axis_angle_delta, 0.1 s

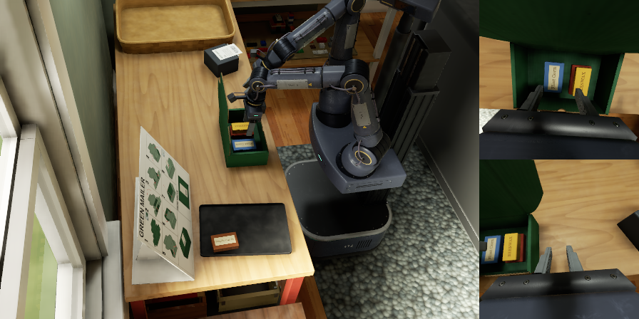R 462 -154 853, 57 -3 -82, -5 -100 0, 28. L 500 47 849, 11 -1 -99, -5 -100 0, 64. Base. Camera 858 1285 2152, -17 -63 -76, -98 19 6

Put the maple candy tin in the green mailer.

right position: 0.0 0.0 0.0; rotation: -0.93 0.34 -0.17 0.1
left position: -0.7 6.6 0.4; rotation: 0.56 0.77 0.32 0.1; gripper: 7.1
base: 0.0 0.0 0.0
